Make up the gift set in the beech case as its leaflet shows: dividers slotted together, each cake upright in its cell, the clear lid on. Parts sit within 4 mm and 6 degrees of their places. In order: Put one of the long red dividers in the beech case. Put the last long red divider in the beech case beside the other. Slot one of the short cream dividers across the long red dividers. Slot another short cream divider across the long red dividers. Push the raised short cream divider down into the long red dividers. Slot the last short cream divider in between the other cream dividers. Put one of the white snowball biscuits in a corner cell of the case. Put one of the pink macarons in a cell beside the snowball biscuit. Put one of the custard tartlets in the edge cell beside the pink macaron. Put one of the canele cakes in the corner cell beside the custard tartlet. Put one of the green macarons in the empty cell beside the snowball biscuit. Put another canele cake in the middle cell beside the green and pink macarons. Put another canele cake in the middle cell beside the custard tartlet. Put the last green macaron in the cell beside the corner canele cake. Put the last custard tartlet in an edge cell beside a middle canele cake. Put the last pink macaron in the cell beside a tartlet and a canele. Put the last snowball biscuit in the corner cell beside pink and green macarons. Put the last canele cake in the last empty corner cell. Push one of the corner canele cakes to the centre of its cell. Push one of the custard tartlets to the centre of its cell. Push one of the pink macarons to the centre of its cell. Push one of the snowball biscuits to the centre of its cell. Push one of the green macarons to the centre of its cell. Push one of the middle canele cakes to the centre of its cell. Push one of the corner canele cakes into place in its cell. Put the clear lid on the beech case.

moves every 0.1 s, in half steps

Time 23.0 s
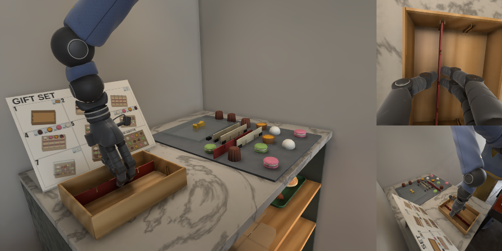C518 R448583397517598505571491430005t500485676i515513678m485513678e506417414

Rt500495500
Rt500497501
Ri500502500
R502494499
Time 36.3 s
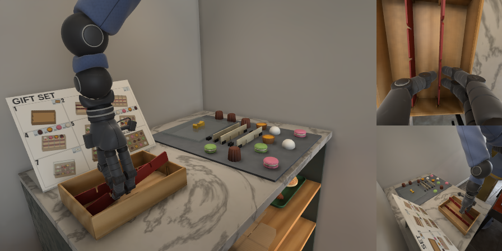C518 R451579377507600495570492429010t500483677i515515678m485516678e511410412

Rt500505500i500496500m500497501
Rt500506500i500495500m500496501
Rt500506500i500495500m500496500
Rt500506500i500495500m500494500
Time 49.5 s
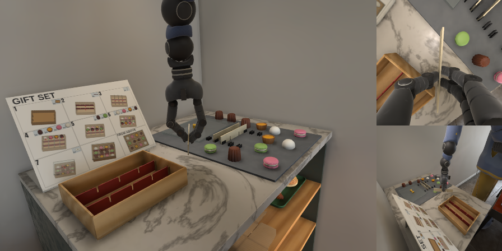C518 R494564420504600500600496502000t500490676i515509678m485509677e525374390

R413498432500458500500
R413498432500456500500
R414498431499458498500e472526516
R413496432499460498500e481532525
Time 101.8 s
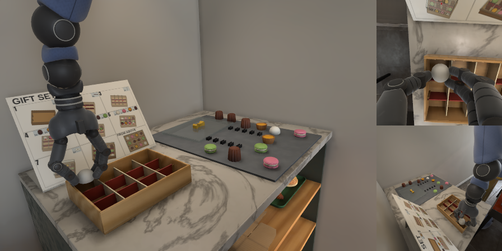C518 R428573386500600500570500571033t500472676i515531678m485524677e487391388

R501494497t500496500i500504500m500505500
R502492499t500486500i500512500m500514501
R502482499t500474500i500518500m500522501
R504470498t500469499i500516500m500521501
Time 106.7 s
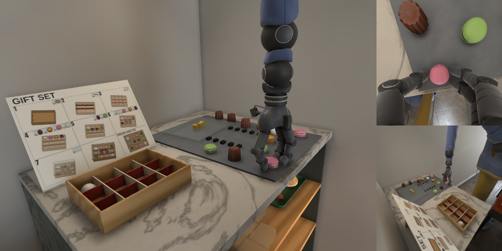C518 R559584411500600501585500552047t500464676i515534677m485534677e553388405

Rt500497501i500503501m500504501
Rt500496501i500503501
Rt500501501i500498501m500498501
Rt500510501i500489501m500490501
R498504496
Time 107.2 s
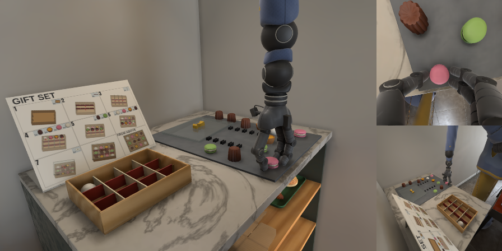C518 R559584411500600500585500552042t500467677i515531678m485531678e553388405

R498488496t500511500i500489500m500489500
R498470496t500506498i500495498m500497499
R498454496t500512495i500489496m500494497
R501450497t500518493i500484494m500490496
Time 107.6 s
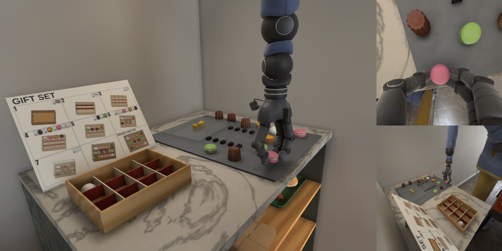C518 R558578411500600500585500552033t500471676i515530678m485525677e553383401

R503468496
R501488497t500519494i500482495m500488497
hold
Rt500516495i500483496m500491498
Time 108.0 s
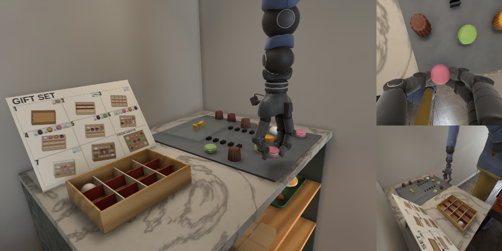C518 R558576411500600500585500552032t500472676i515529678m485524677e553379398

R499496498t500512496i500486496m500494498
R496482496
R487466495
R456458493500498500500
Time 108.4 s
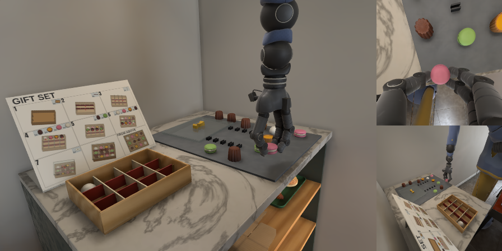C518 R556571410500600500585500552033t500472676i515529678m485525677e553376395

R423458489
R395470487500496500500
R381484485500494500500
R374494484498494501500
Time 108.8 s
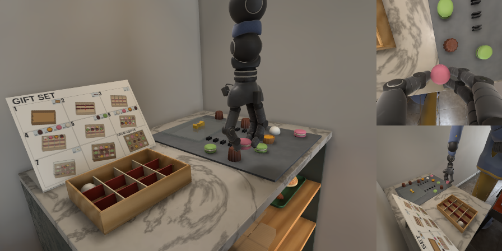C518 R534566408500600500584500555033t500472676i515529678m485524677e544371389

R374496484498492501500
R374496484500492500500
R376496483501490502500t500514496i500485496
R376498483499490503500t500513497i500486496m500494499
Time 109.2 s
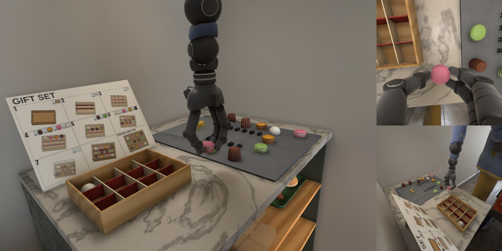C518 R507566405501600500580499560032t500472676i515529678m485524677e532372389

R378498483499490503500t500514496i500485496
R375496486501490502500t500513496
R377496485501490502500t500514495i500485495m500493498
R376498483499492503500t500513496m500494498
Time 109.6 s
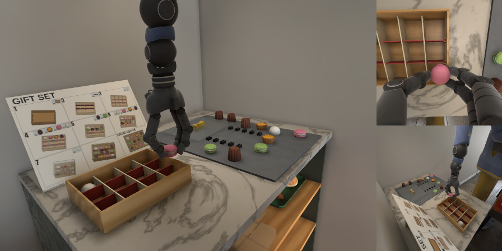C518 R480566403501600500575500566032t500472676i515530678m485524677e522376391

R378496484499492503500e439530508
R378496484500492500500i500485496
R378498484500492500500
R385506483501492502500
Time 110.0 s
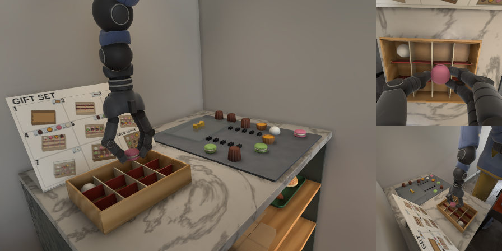C518 R453567400501600500571499570032t500472676i515530678m485524677e508381391

R397512486t500515495i500484495m500493498
R426512490499496503500t500517494i500482494m500491497e451538509
R456510493t500515495i500484495m500493498
R482506495t500513495m500494498
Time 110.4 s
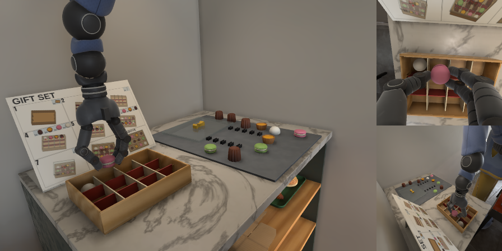C518 R439570398501600499570500572032t500472676i515529678m485524677e498388392

Rt500512496i500485496m500495499
R504496498
hold
hold
hold
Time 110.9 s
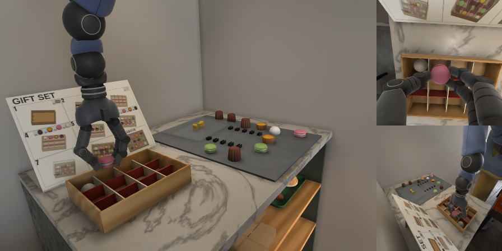C518 R438570398500600499570500572032t500472676i515529678m485524677e498388392

hold
R504496500
hold
hold
hold
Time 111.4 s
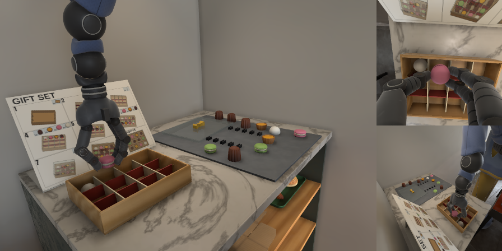C518 R439570398500600499570500572032t500472676i515529678m485524677e498388392

R503512496
R502526495503500501500
R503532496
R503528496
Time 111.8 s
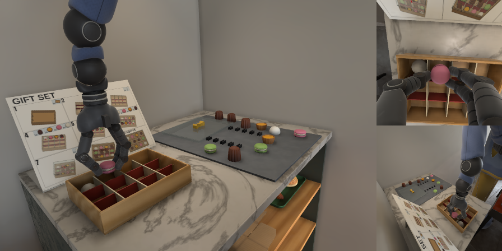C518 R439575398500600500570500572032t500472676i515529678m485524677e496392394

R503516496
hold
R504502498t500515495i500486496m500491497
Rt500517495i500484496m500490497
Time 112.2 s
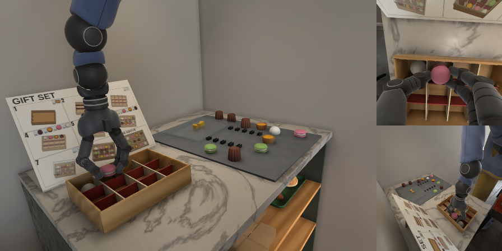C518 R439577398499600500570500572032t500472676i515530678m485524677e495394395

Rt500513496i500487497m500492497
R504500498t500504499i500495499m500497499
Rt500499500i500501500m500501500
R504498498t500497500i500502500m500502500
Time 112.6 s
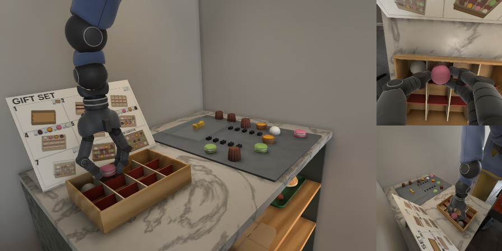C518 R438577398499600500570500572034t500472676i515531679m485525677e495394395

Rt500496500i500503500m500504500
R504496498t500495500i500504499m500504500
R504492498t500485501i500512499m500515500
R504480498t500477501i500521499m500522501
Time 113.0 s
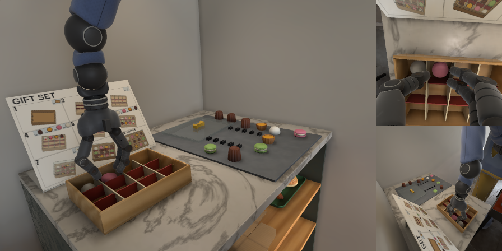C518 R439577398500600500570500572045t500465676i515535678m485531678e495393395

R506468499t500482501i500520500
R515456504t500490500i500510500m500512500
R530456512i500501500
R563470527500502500500e539476498
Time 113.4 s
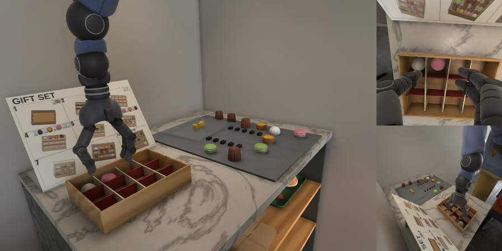C518 R442569399500600501570500572080t500448677i515552678m485550678e501387392

R594490541499504498500e546484506
R613500551499504498500e551490513
R619500555500506500500e554490514
R621500554500506500500e551490513
